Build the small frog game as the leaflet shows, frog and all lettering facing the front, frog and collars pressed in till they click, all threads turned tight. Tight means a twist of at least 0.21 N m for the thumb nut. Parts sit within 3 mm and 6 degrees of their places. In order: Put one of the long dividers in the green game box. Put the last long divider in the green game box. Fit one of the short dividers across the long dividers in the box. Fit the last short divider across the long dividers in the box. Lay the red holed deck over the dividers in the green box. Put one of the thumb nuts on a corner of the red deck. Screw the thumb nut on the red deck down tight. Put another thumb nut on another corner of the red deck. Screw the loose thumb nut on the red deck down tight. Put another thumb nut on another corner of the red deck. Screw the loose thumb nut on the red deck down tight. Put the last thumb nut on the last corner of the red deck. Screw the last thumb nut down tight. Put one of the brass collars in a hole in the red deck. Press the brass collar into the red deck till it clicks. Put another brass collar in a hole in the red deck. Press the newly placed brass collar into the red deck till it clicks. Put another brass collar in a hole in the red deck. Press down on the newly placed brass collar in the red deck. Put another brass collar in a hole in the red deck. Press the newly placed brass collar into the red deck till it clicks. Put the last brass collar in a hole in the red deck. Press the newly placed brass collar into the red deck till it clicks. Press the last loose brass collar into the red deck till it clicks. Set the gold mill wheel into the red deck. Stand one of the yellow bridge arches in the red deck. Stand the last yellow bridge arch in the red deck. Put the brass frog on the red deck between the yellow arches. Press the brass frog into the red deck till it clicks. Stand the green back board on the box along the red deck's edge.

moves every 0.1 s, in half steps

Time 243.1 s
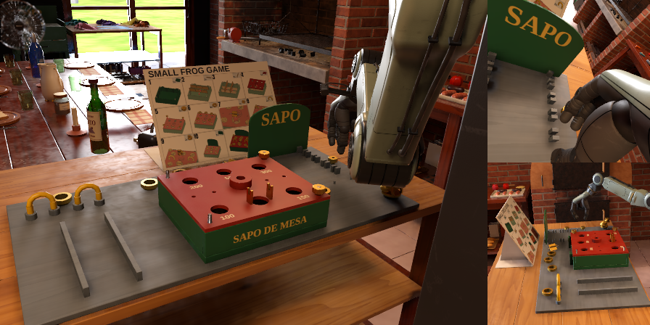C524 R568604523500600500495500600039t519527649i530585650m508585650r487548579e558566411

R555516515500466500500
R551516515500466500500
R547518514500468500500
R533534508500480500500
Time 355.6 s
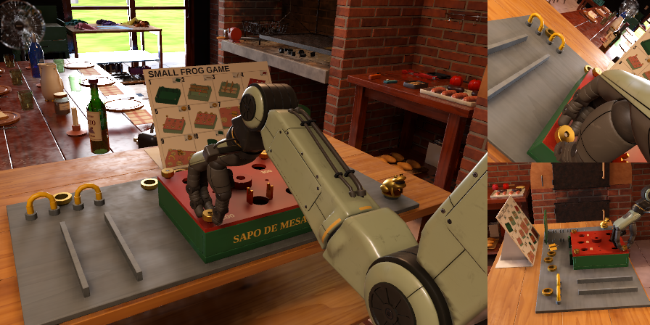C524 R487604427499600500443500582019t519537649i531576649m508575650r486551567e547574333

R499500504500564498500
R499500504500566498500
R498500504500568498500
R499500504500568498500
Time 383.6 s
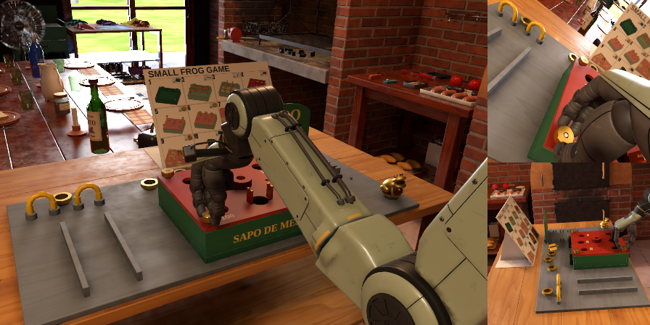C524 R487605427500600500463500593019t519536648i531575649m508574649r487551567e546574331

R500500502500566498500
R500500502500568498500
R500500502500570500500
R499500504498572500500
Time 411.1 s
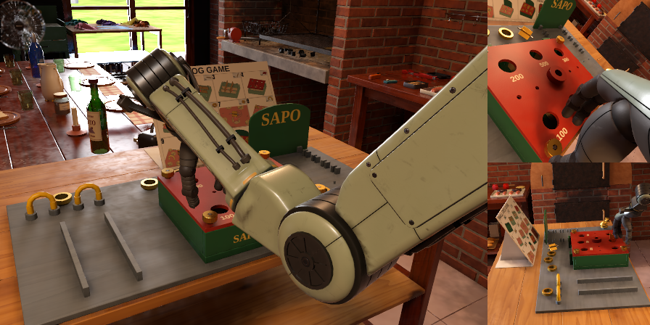C524 R486594430500600501564499577058t519518649i531595650m508595650r487549580e525564345

B539500500
B537500500
B525500500
B510500500
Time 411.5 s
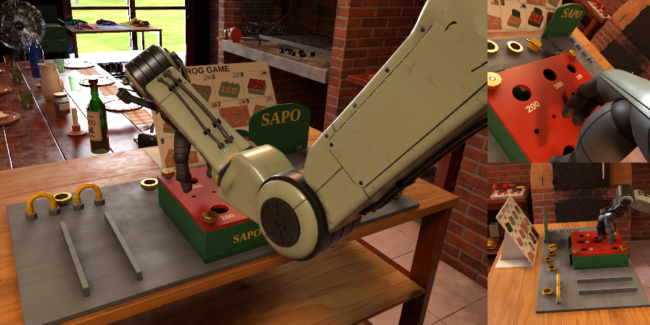C524 R481596448501600499564500577058t519518649i531595650m508595650r487549580e521564360

hold
hold
hold
hold
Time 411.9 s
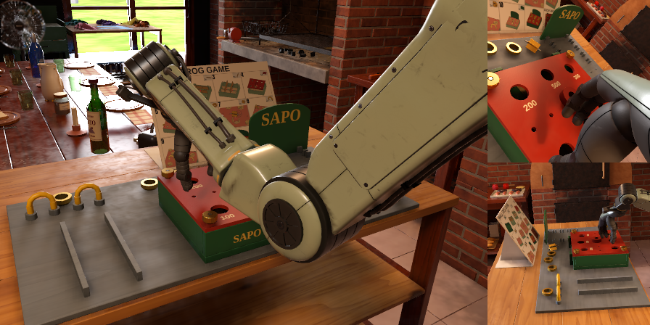C524 R482595445500600500564499577058t519518649i531595650m508595650r487549580e521564360

hold
hold
hold
hold
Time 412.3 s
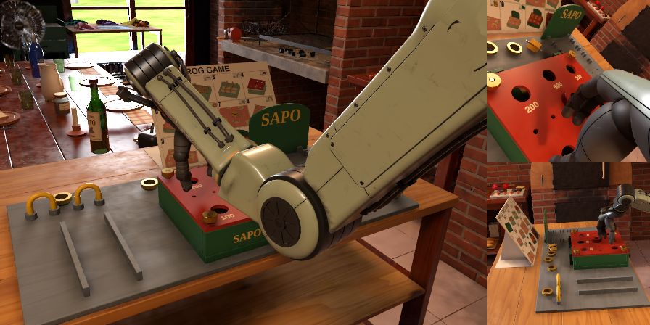C524 R481595446500600500564500577058t519518649i531595650m508595650r487549580e521564360

hold
R520504517500502500500
R542506532
R563506544500504500500
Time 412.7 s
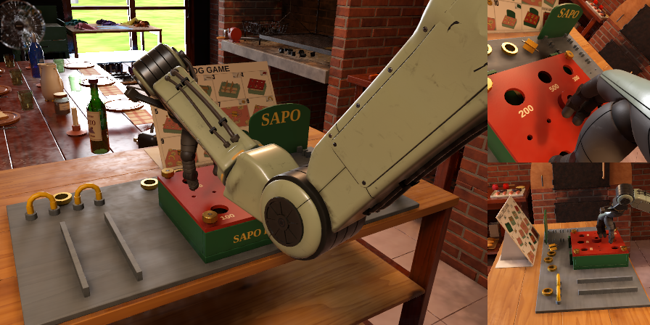C524 R486596449501600500565500576058t519518649i531595650m508595650r487549580e523564361

R578506554500506500500
R585508561500506500500
R587510562500506500500
R587508562502506500500
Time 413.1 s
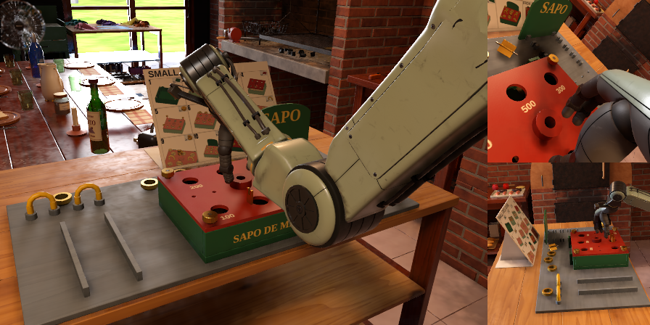C524 R504598462500600499568500573058t519518649i531595650m508595650r487549580e530564367

R585508561502506500500
R585508559502506500500
R587508560502506498500
R585508561502506498500
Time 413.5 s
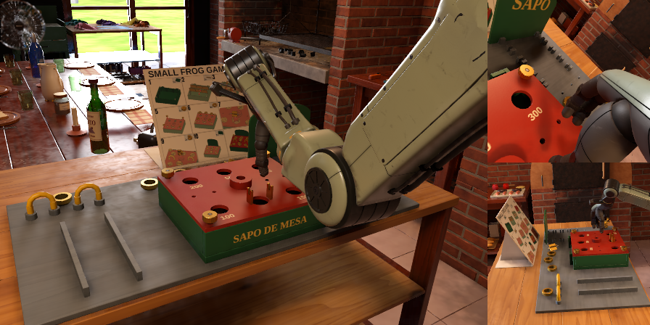C524 R523600476500600500572500570058t519518649i531595650m508595650r487549580e537562374

R585510561500506500500
R585510561502506500500
R585510561502506500500
R581518557502506500500
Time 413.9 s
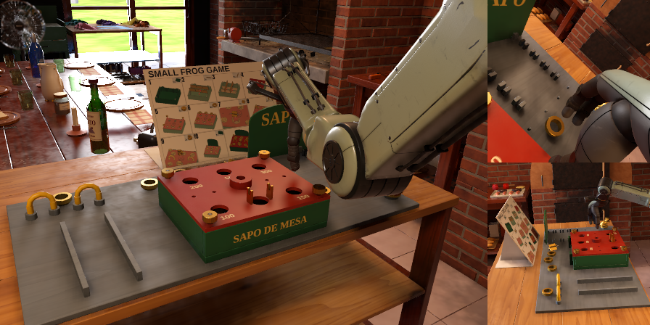C524 R540602488500600499574501567058t519518649i531595650m508595650r487549580e543556384

R572532552502506498500
R542554532
R515566512
R500558500
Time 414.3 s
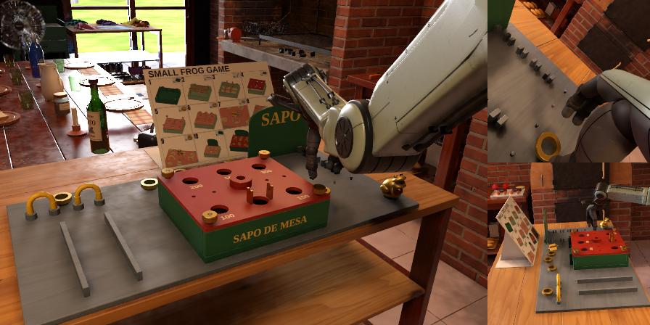C524 R553613497500600499577501564058t519518649i531595650m508595650r487549580e547551390

R498540498
R498520498
hold
hold
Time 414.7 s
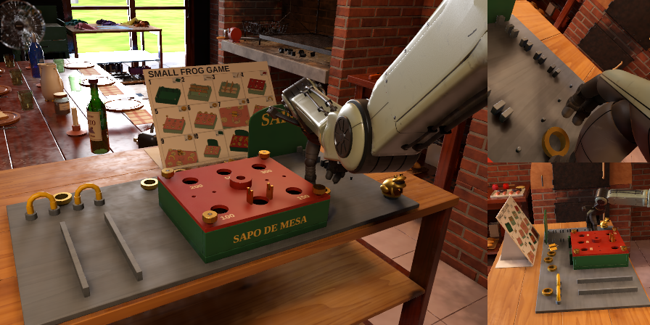C524 R553618497500600500577500564058t519518649i531595650m508595650r487549580e547551390

hold
hold
R498500500
R498500502
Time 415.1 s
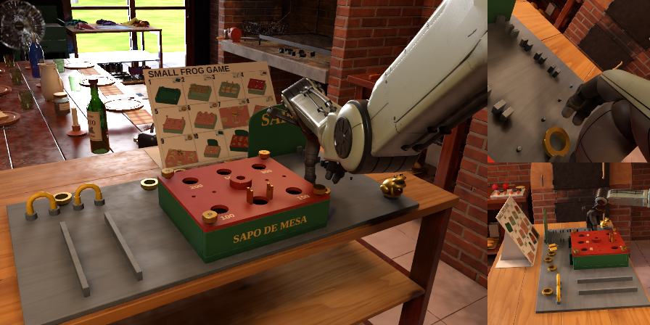C524 R552618497500600500577500564058t519518649i531595650m508595650r487549580e547552390

hold
hold
hold
R500510498t500504500i500497500m500497500
R502520498t500506500i500495500m500495500
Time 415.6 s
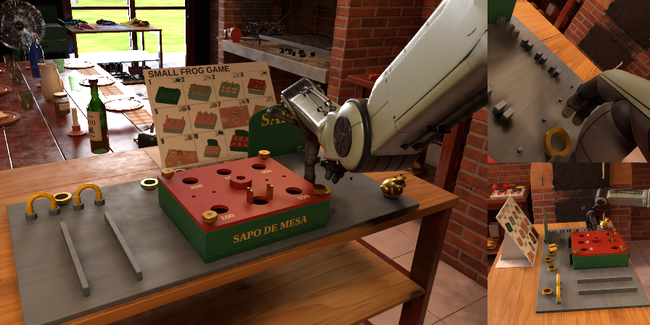C524 R552619497500600500576500564057t519519649i531594650m508594650r487549580e547551390

R502524498500500502500
R500520500t500504500i500495500m500495500
R500516500t500503500i500496500m500495500
R500510500t500503500i500496500m500495500
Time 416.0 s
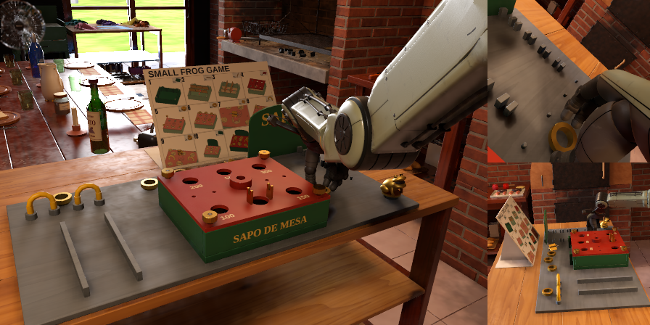C524 R553624497500600500576500564044t520524649i531588650m508587650r487549580e547551391

Rt500503500i500496500m500495500
Rt500504500i500496500m501500500
Rt500499500i500496500
Rt500504499i500499500m500497499
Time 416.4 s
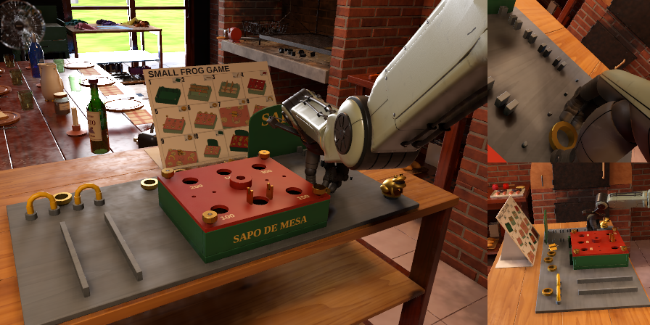C524 R553624497500600500576500564041t520526649i531585650m508586650r487549580e547551391

Rt501513498i499495499m499492498r500500497
Rt502521495i499492498m499489497r500500496
R500496500t502521495i499491498
R500476500r500500497
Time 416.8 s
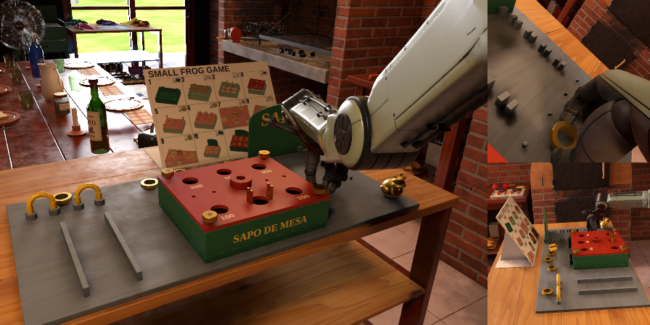C524 R553624497500600500576500564037t520528648i531584650m508585650r487549576e547551391

R500452500i498490498m500489497r500500497
R498426498r500500497
R495412491t501522494i498489497m500488496r500501497
R483420474500496500500t501524494i499488497m500487496r500501497
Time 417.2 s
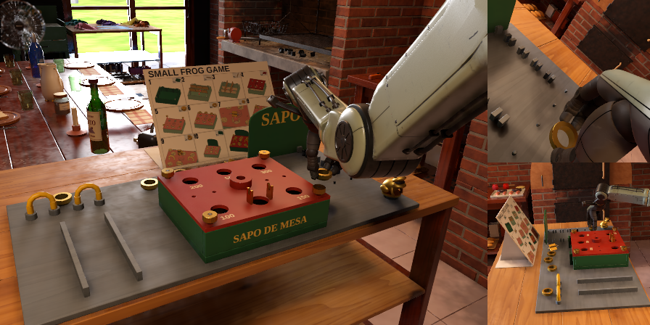C524 R552609496500600501577500564037t520528648i530584650m508585650r487549573e547553388

R470438454498492500500r500501497
R456460434498490498500r500501497
R445480422498488498500
R442492416498488500500r500501498
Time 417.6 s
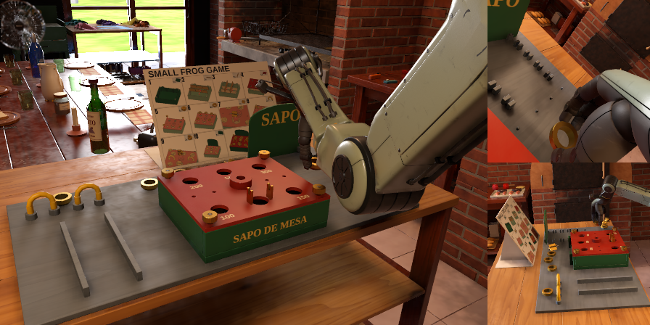C524 R545600485500600501572499569037t519528648i531583650m508585650r487550569e545562377

R442492414498488500500
R450496421498488500500
R456498434498490502500
R469510456498492502500
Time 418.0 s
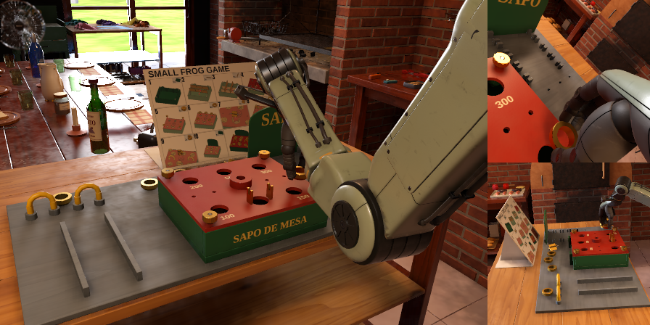C524 R532598466500600501565499576037t519528648i531583650m508585650r487551568e544570363

R486524482
R497524496
R500510500498500500500
R500500500
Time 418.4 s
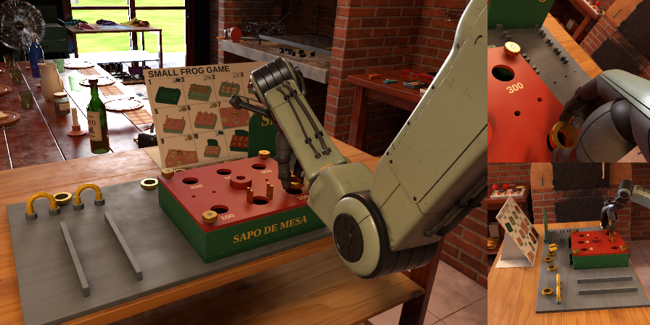C524 R530602463500600500564500577037t519528648i531583650m508585650r487551568e544571360

hold
hold
R500504500
R500512502
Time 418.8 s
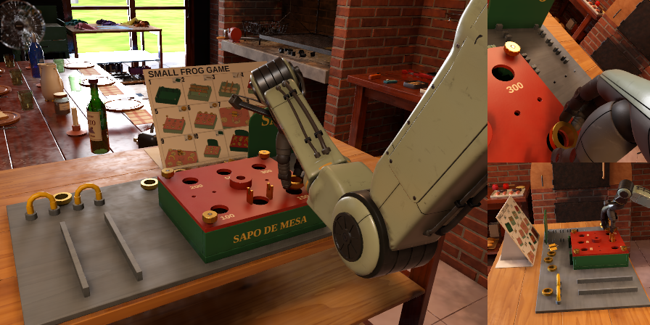C524 R530602463500600500564500577037t519528648i531583650m508585650r487551568e544571361

R500516502
R500514500
R500508498
R500504500
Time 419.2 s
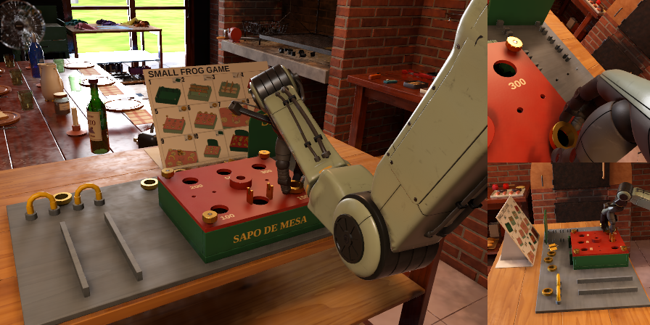C524 R530605463500600500564500577037t519528648i531583650m508585650r487551568e544571360

hold
hold
hold
hold
Rt501516497i499493499m500492498
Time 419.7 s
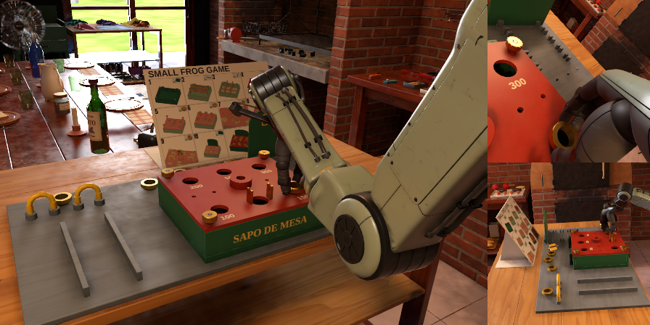C524 R530605464500600500564500577037t519528648i531583650m508585650r487551568e544571360

R500498500t500504500i500498500m500498500
R500496500t500499500i500501500m500501500
hold
Ri500501500
R500498500t500500499i500501500m500501500
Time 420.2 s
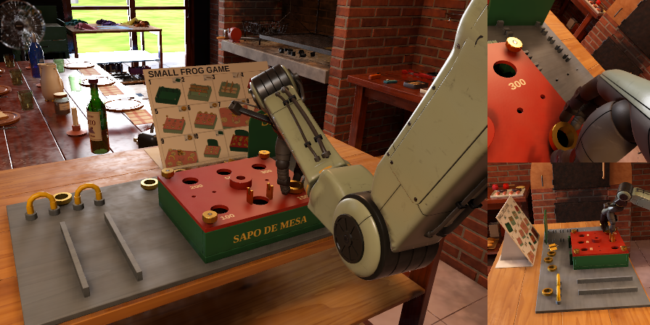C524 R530605464500600500564500577041t519525649i531585650m508586650r487551568e544571360

Rt500497500i500504500m500504500
Rt500494500i500506500m500506500r500499504
Rt500495501r500499506
R500498498t500503500i499496500m500496499r500498511
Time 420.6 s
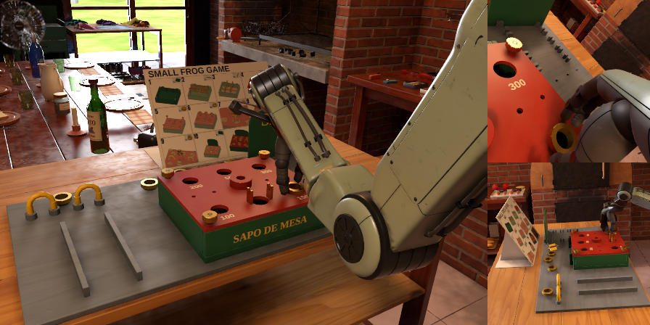C524 R530605464500600500564500577051t519521649i531591650m508592650r487550571e544571360

R499492496t500507500
R499488496i500494500m500495500r500499505
R498488498t500505500i500495500m500496500
R500490500t500504500i500495500m500496500
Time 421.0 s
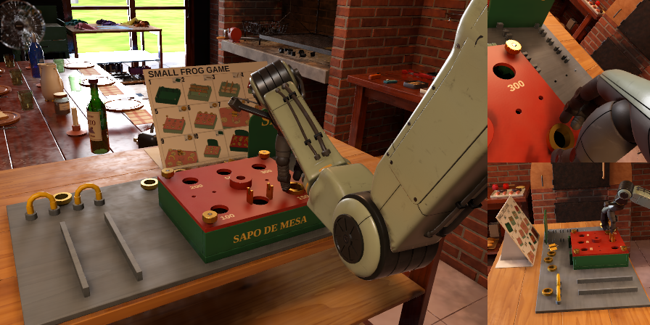C524 R530603463500600500564500577039t519527649i531584650m508586650r487548579e544571360

R500494500t500504500i500495500m500495500
Rt500504500i500495500m500495500
Rt500504500i500495500m500495500
R500498500t500505500i500494500m500495500
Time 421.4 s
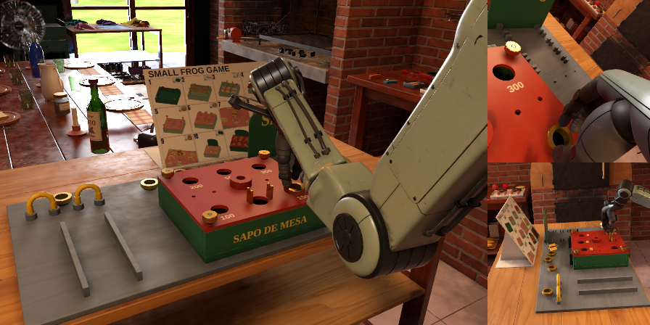C524 R530602463500600500564500577027t519532649i531577650m508579650r487548580e544571360

Rt500505500i500494500m500495500
Rt500505500i500494500m500495500
Rt500505500i500494500m500495500
Rt500505500i500494500m500495500
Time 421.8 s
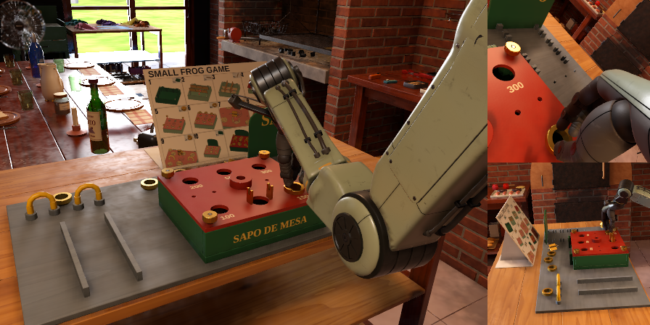C524 R530602463500600500564500577013t520539649i531569650m508573650r487548580e544571360

R500502500t500505500i500494500m500495500
R500504500t500505500i500494500m500495500
R500510500t500505500m500495500
R500516500t500505500m500495500
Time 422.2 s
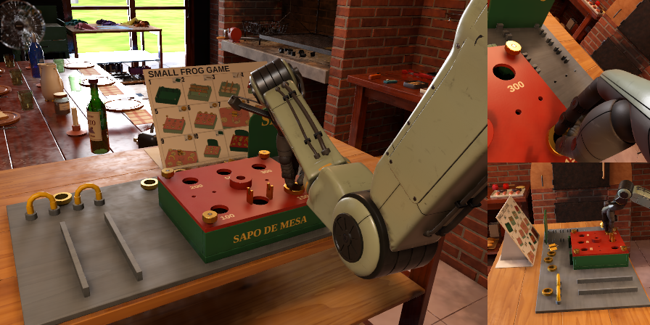C524 R530603463500600500564500577001t520545649i531562651m508566650r487548580e544571360

R500518500t500505500m500495500
R500526498t501508497i499496498m500497498
R502532500t502522491i497490495m499491495r500500497
R504538501t505534485i496485493m498486492r500500496
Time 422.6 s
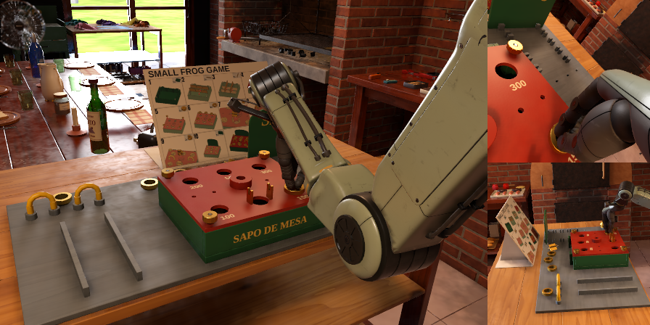C524 R529603463499600501564500577000t519549648i530559649m508561648r487548579e544571360

R506538503t505535483i496485493m499486492
Rt506533484r500500497
Rm503492495r500500497
Rr500500497
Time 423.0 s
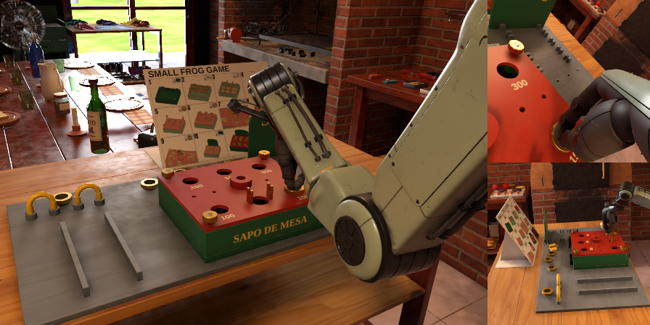C524 R529604463499600501564500577000t518552647i530559649m504555646r487548575e544571360

Rr500501497
Rr500501497
R508534503t506530486i496487494m502493496
R508520503t504513494i499500499m503502500r500499501
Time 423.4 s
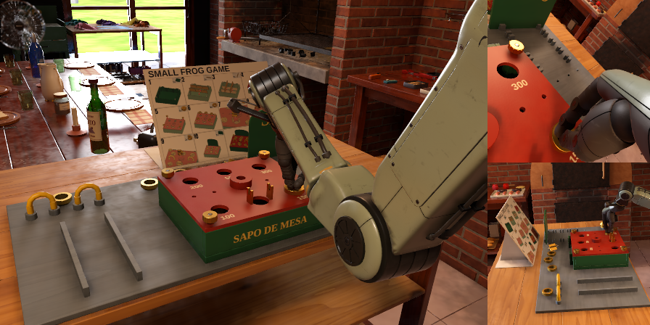C524 R529604463499600501564500577000t518553647i530559649m504555646r487549571e544571360

R508502503t502485501i503523503m503523504r500499506
R508484503t502467502i503536502m503537504r500499507
R506466503i501527501m501527503r500500507
R502462498t500478500i499516498m501517500
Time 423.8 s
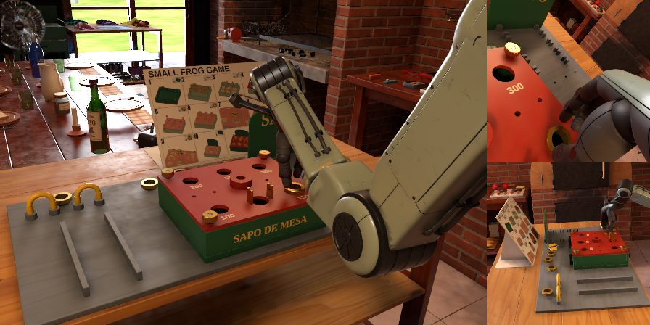C524 R530600464500600500564500577044t520526649i531590651m507588650r487548578e544571361

R499472496t500491500m501507500
R496486498i500503500
Rt500499500
R502502502
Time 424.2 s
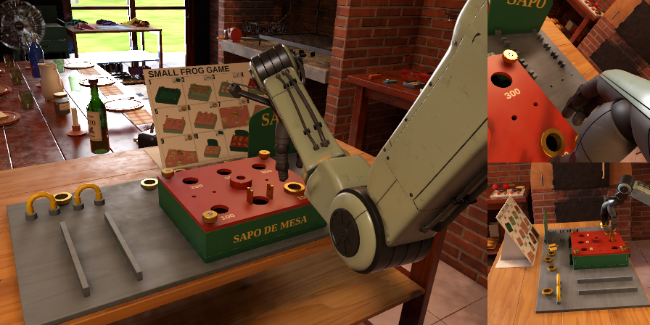C524 R530596463500600500564500577058t520517649i531595650m508595650r487548580e543570362

hold
hold
hold
B504500500
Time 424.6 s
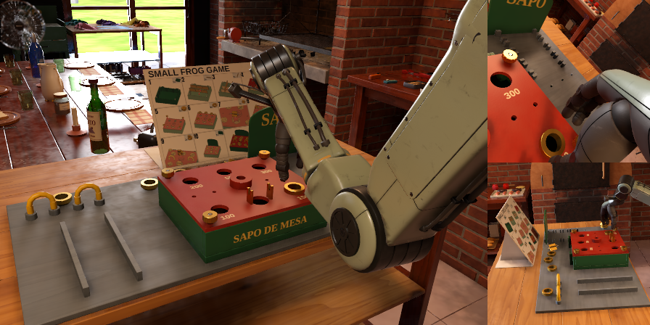C524 R530596463500600500564500577058t520518649i531594650m508595650r487548580e543570362

B514500500
B527500500
B538500500
B546500500
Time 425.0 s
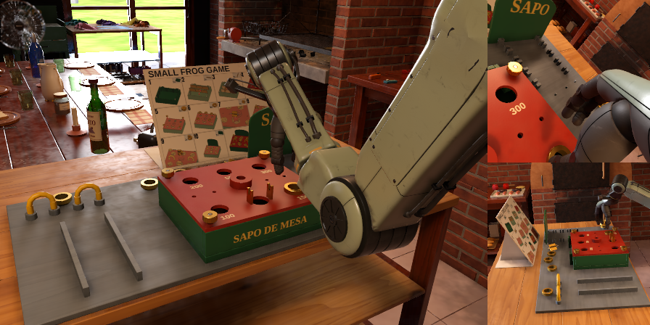C524 R527596473500600501564500577058t520518649i531594650m508595650r487548580e540570372

B550500501
B551500501
B548500501
B541500500
